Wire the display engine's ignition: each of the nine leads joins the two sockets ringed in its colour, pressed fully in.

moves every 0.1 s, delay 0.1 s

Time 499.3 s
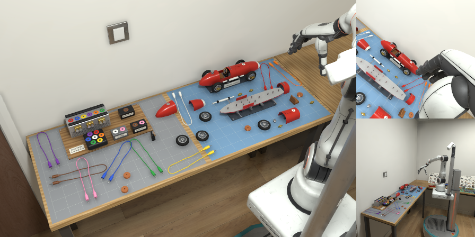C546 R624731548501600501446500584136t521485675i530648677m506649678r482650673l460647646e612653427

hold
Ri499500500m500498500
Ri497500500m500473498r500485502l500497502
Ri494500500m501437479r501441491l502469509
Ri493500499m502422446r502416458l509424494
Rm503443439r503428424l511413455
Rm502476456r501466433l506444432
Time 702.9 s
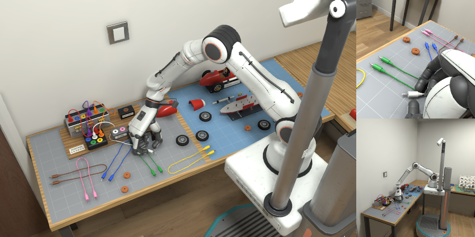C546 R469819508519595477422500437009t525545654i525589656m509562605r486557593l470555584e534683506

Rt500504500
Rt500504500
hold
Rt500502500
Rt500502500
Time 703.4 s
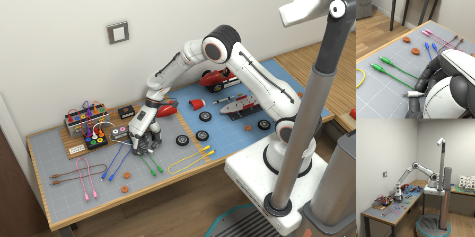C546 R469819508519595477422500437004t525550655i525589656m509562605r486557593l470555584e534683506

Rt500502500
Rt500503500
hold
Rt499503500
hold
Rt500502500
Rt500502500
Rt500503500
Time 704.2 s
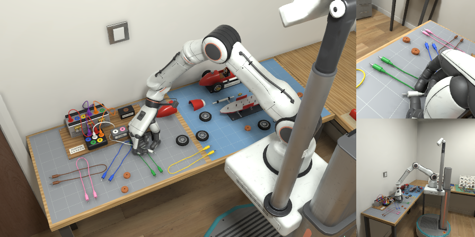C546 R469819508519595477422500437000t524555655i525589656m509562605r486557593l470555584e534683506

hold
Rt500503500
Rt500503500
hold
Rt500499499i499500500
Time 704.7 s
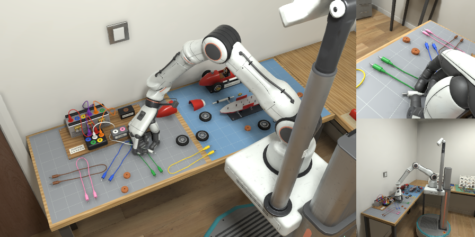C546 R469819508519595477422500437000t524559655i525589656m509562605r486557593l470555584e534683506

Rt500502498i500496499m500500499r500500499l500500499
Rt501505496i501493497m500500496r500500496l501501496
Rt501508496i501491497m500500495
Rm500500495r500500496l501501496
Ri501494498m500500495r500500496l501501497
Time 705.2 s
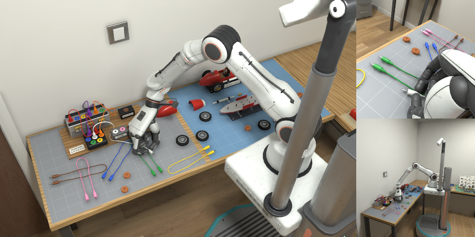C546 R469819508519595477422500437000t525560653i525586655m509562600r486557589l470556580e534683506

Rm500500496r500500496l501501497
Ri501493498m500500496r500501496l500501497
Rt501507496i501493497m500500496r500501496l500501497
R500496499
R499493499t501508496i501492497m500500496r499501496l500501497
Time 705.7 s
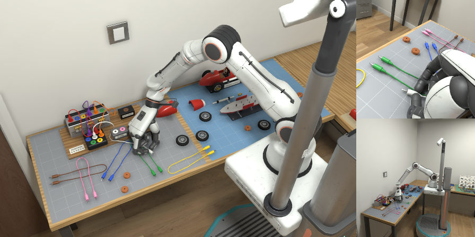C546 R468819508519595477422500437000t525560654i525586656m509562593r486558584l470558575e534683506

R497487499
R497485499m500501497r499501497l500501498
R498489499
R500496499m500502498r500502499l500501499
hold
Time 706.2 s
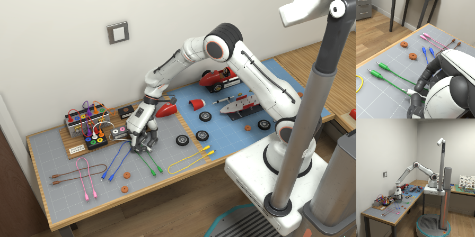C546 R467814508519595477422500437000t525560654i525586656m509563589r486559580l469560573e535680504

R501499500
R502498500499500501500
R503494501497503506500
R503488501495506512500
R504482502495509519500
R503478503496512524500
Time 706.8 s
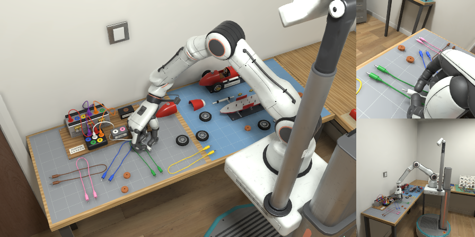C546 R467810508506596471420487442000t525560654i525586656m509564589r486560580l469560572e540676506

R501477504500515525500
R499478504504516524500
R496480503509516522500
R493481503513515520500
R491482503518514517500
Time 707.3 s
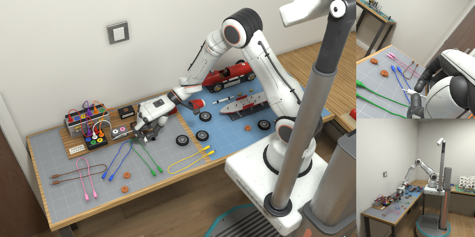C546 R462798510457589485420454461000t525560654i525586656m509564589r486560580l469560572e550665503

R489484503522513513500
R487485503525512511500
R485486504526511508500
R484488505528510505500
R484490504529510502500
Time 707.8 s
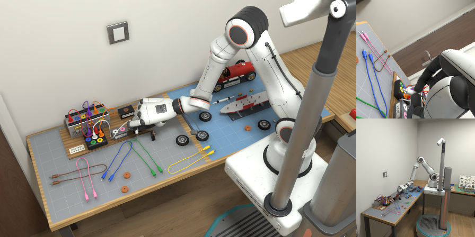C546 R454789516440574532421454459000t525560654i525586656m509564589r486560580l469560572e549659490

R483491504528509500500
R481492505528509498500
R480493506528510496500
R479494506527511495500
R475495510524511496500
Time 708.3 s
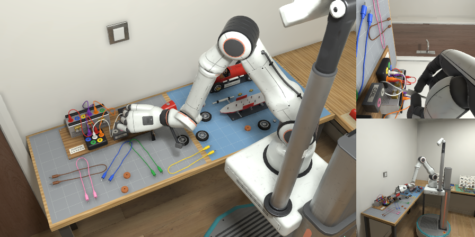C546 R444784522453547575412480457000t525560654i525586656m509564589r486560580l469560572e539661477

R471497513519510497500
R473502513511507499500
R479506510504503501500
R489504506
hold
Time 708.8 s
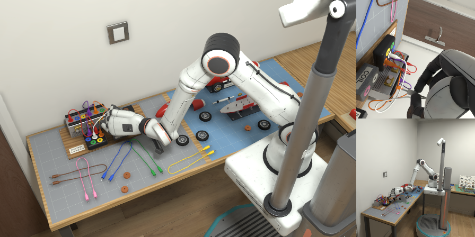C546 R432784529465529589406492466000t525560654i525586656m509564589r486560580l469560572e529671475

R500498499
hold
R500499499
hold
R500499499
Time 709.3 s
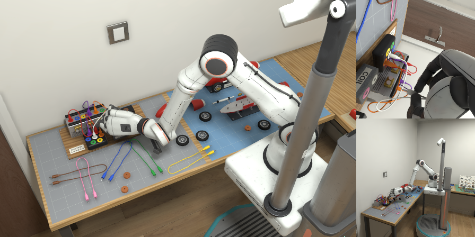C546 R431784529465529589407491466000t525560654i525586656m509564589r486560580l469560572e529671475

hold
hold
R501499500
hold
hold
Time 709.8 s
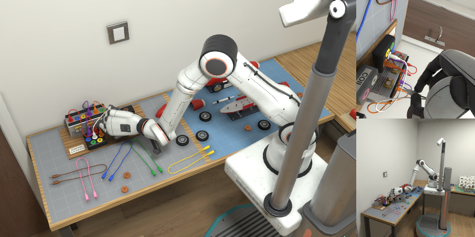C546 R431784529464529589407491465000t525560654i525586656m509564589r486560580l469560572e529671475

hold
R501506499501500499500
R501513499501500498500
R502523499501500497500
R502528499501500497500
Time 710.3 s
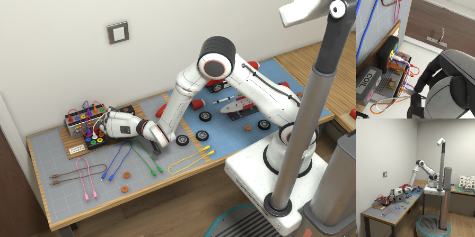C546 R430788529465529589406494466000t525560654i525586656m509564589r486560580l469560572e526675475

R502524499
R502516500
R502509500
R501506500
R501505500
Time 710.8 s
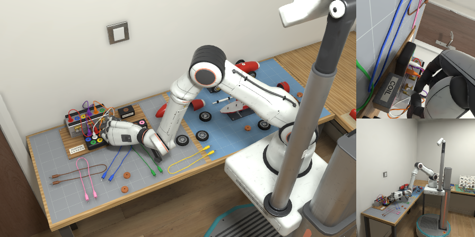C546 R431799528466529589406496466000t525560654i525586656m509564589r486560580l469560572e521681476

R501504500
hold
hold
hold
R502501500t502514492i502487493m500500502l501499501
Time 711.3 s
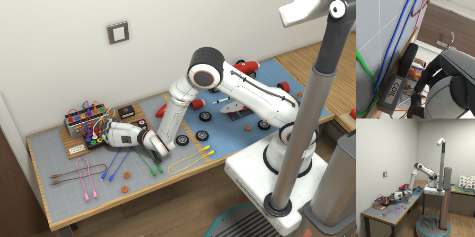C546 R431800528466529589406496465000t525560654i525586656m509564589r486560580l469560572e521682476

R502502500t503521487i504480488
Rt504522486i505479488m500500501
R502503500t504523486i505478488r500501499
Ri502478487m500500499l500500499
Rt505520487i491478486
R505501502t508518488i488479486
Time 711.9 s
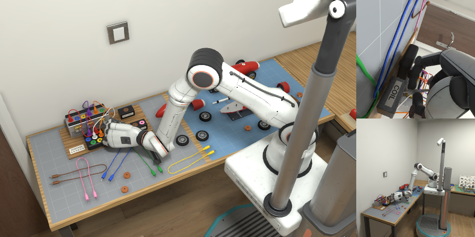C546 R430802528466529589406495466000t519565652i535587658m509564590r486561579l469559572e520683476

Rt511517489i495475483
Rt510520488i504476485
hold
hold
hold
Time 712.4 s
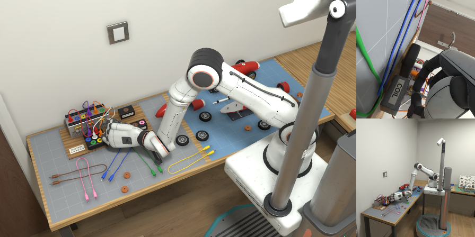C546 R431802529466529589406496466000t525561655i531586657m509564589r486561579l469559572e520683476

Rt505522485
R502499500500500499500
R502499500498500498500
R501500500497500497500
R501502500
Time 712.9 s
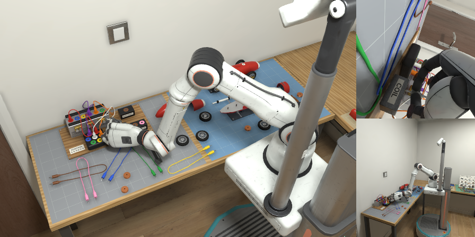C546 R431802529467531589406497466000t525561654i531586657m509564589r486561579l469559572e521682476

R501504500499500498500
R502505500t507523485i499477486
R501499500500500500500
hold
R500497500i504479489
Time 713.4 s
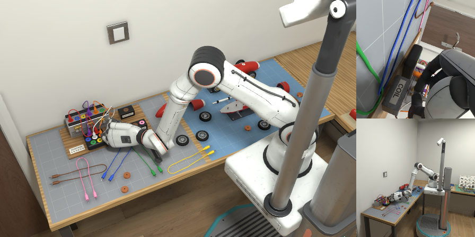C546 R431803529467533588406499466000t525561655i525585656m509564589r486561579l469559572e521682476

hold
hold
hold
R501489500
R502479499499499500500t506520487i503483491m500500499
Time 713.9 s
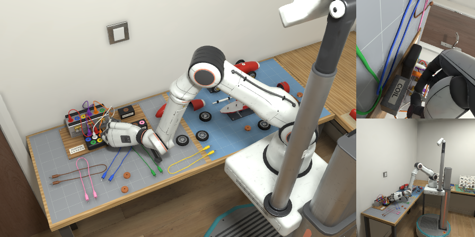C546 R431801529467533589406499466000t525561655i525585656m509564589r486561579l469559572e522680476

R505470493498499501500t506517489i503486493
R507467488497498502500t506514491i502488494
R507474488493496505500t506513492i502489495
R507485493488494507500t505512493i501490496
R508493495486492508500t503511493i501492496
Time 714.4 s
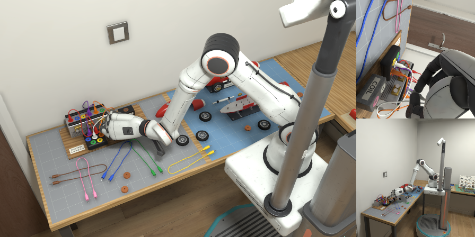C546 R433788524459540582409489460000t527560655i525585656m509564588r486561579l469559572e532668476

R508495494485492507500i501492497
R509498492484492506500t502510494
R509499491484492505500i501493497
R509501491484492504500
R508501492483492503500
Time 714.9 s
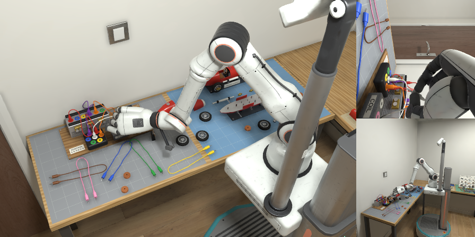C546 R436788518443556560418467453000t527560655i525585656m509564588r486561579l469559572e538664483

R509502492483492502500
R509503492483492502500t502509494
R508503492483492501500
R508504492483492499500
R508504492483491498500
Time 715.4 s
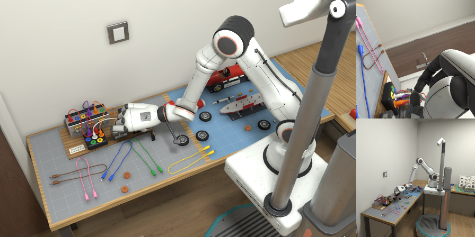C546 R440791512435570532425451455000t527560655i525585656m509564588r486561579l469559572e541665491

R508505492483491498500
R508505492484491497500
R507506491485491496500
R507506492485490495500
R506507492486490494500
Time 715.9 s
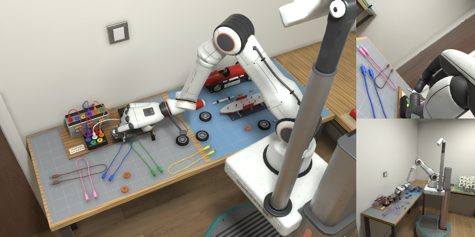C546 R444795505438579498429444457000t527560655i525585656m509564588r486561579l469559572e541669499

R506506493487490492500
R506507492488489491500
R505507492490488491500
R504507491491488490500
R504507491493488488500
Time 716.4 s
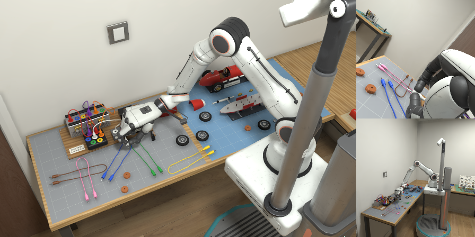C546 R447800500457585470429447454000t527560655i525585656m509564588r486561579l469559572e539676505

R504508492495488488500
R503508492497488487500t501509495i501494498
R502508492498489486500
R502507492500489486500
R502508492502489486500
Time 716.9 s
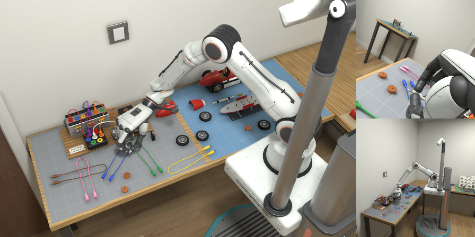C546 R450805495488590459429463440000t527560655i525585656m509564588r486561579l469559572e533683505

R501508492504490486500
R500508494506491486500
R500508494507492486500
R499508494508493486500
R499506496508495489500
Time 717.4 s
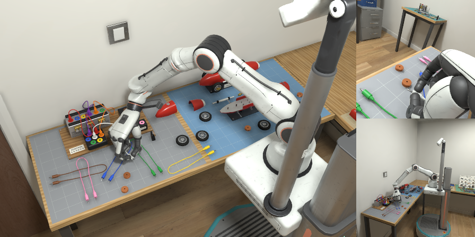C546 R451811492520593469434490426000t527560655i525585656m509564588r486561579l469559572e525690500

R499505498507496492500
R500508499504498496500t501509494
R501512499
R501512499500500500500
R501508499
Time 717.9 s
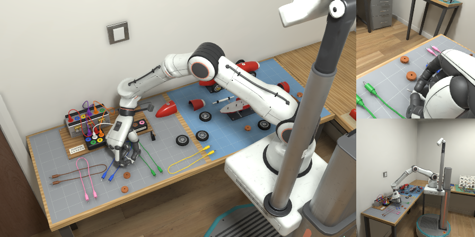C546 R451817492529593476436500423000t526560654i525585656m509564588r486561579l469559572e522695498

R501503500
R502501500
hold
hold
hold
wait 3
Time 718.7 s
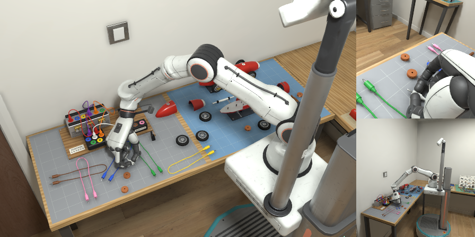C546 R451818492528593476436500423000t526560654i525585656m509564588r486561579l469559572e522696498

R502499500
hold
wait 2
Rt500505497i500496499
Rt501500500i500499500
Rt500499500i500501500
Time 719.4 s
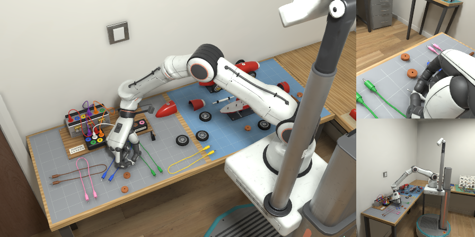C546 R452818492528593476436500423000t526560655i525586656m509564588r486561579l469559572e522696498

Rt500498500i500502500
Rt500498500i500503500
Rt500497500i500503500
Rt499489500i499506500m500499506r500498505l501498504
Rt499488500i499503500m500497510
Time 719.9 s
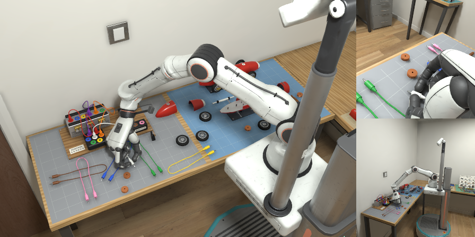C546 R452818492528593476436500423004t526552655i525591656m509563592r486560582l469558574e522696498

Rt499490500i500501500m500498512r500498510l501498508
Ri500497500m499500509r500498507l501499506
Rt499498500i500497500m499501507r500500505
Rm500500503r500500503l500500502
Rm500500503r500500503l500500503
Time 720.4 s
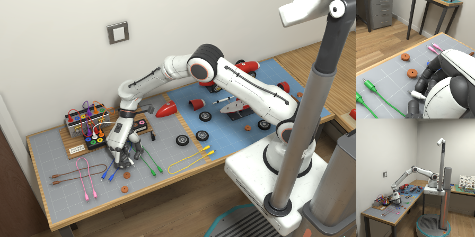C546 R452818492528593476436500423010t524544655i525590656m509561604r486558591l469556582e522696498

hold
Ri500499500r500499502
R501498500l501499501
hold
hold
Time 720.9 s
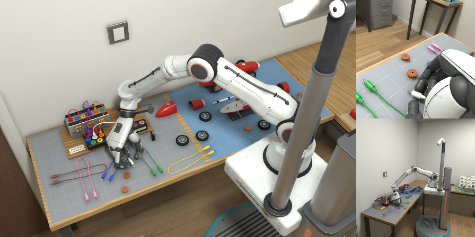C546 R451818492528593476436500423010t524544655i525589657m509561605r486557593l470555584e522695498

hold
R498500499500501500500
R495501498500503500500
R494502498500503500500
R494502499501502501500
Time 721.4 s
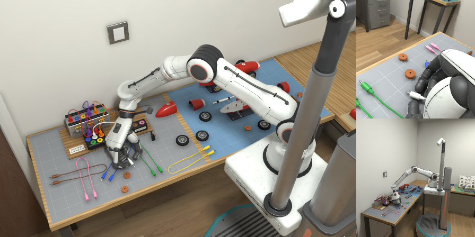C546 R449819491528593475434500425010t524544655i525589657m509561605r486557593l470555584e521697498

hold
hold
R501499500500501500500
hold
hold
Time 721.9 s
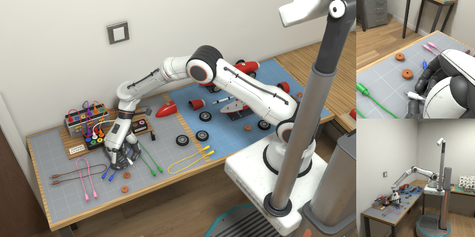C546 R448819491527593475432500426009t525544655i525589656m509561605r486557593l470555584e521697498

Ri500499500
Rt500501500
Rt500504500i501496500
R501499499t500505500i501495500
hold
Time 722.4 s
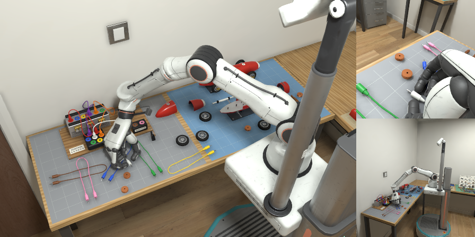C546 R448819491527593475432500426005t525548655i526586657m509562605r486557593l470555584e521697498

Rt500503500i500495500
R501499500t500502500i500495500
Rt500502500i500495500
Rt500503500i501495500
Rt500499500i500500499
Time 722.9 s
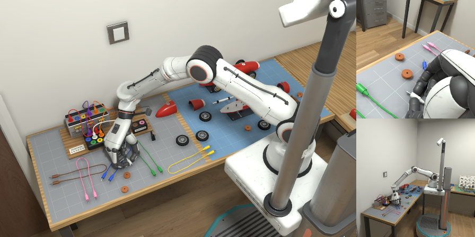C546 R448819491527593475432500426000t525551655i526581657m509562605r486557593l470555584e521697498

Rt500502498i500497498m500500499
Rt501505497i501495496m500500496r500501496l500501497
Rt501508496i502492496m500499495r500500496l501501496
Ri501493497m500500495r500500496
Rt501508497i501493497m500500495r499500496l501501496
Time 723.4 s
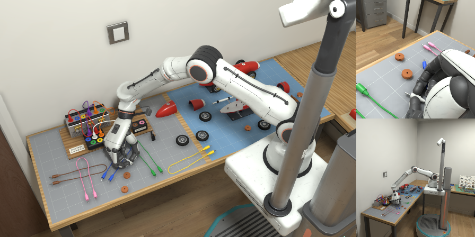C546 R448819491527593475432500426000t525552653i527578655m509561600r486557590l470556581e521697498

Rm500500496r499500496
Ri501493497m500500496r500501496l500501497
Rm500500496r500501496l500501497
Rt501508497m500500496r500501496l500501497
Rt501505498i501495498m500500498r500500498l500500499
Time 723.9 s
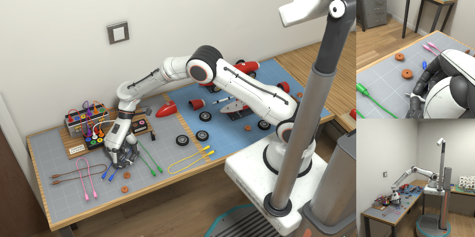C546 R448819491527593475432500426000t524553654i526578656m509562594r486558584l469558576e521697498

Rt500501499i500499499m500500502r500500501l500499501
Rt500499500i500501500r500499503
Rt500498500i500502500r500500502l501500502
Rt500498500i500502500
Rt500497500i500502500
Rt500496500i499503500
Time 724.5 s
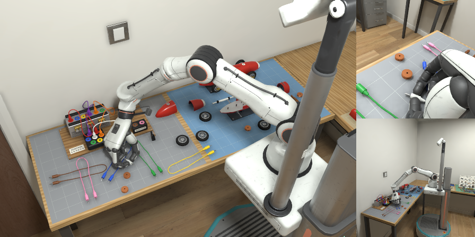C546 R448819491527593475432500426000t524550654i526581656m509562595r486558585l470557577e521697498

Rt500498500i499504500m500500502r500500501l500499501
Rm500499504r500500503l500499502
Rt500500501m500500507l500500504
Ri500501500m500500507r500500503l500500504
Rm500501505r500500503
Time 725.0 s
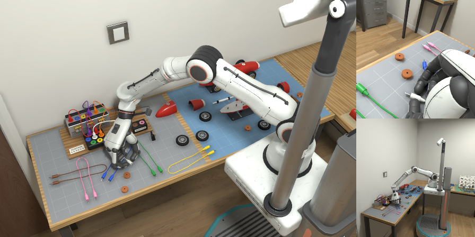C546 R448819491527593475432500426004t524548654i525585656m509561601r486558588l469557580e521697498

Rr499500503l500500502
R501499500r499500503l501499502
R500498501r500500503
R499498502
R498499502r500500501
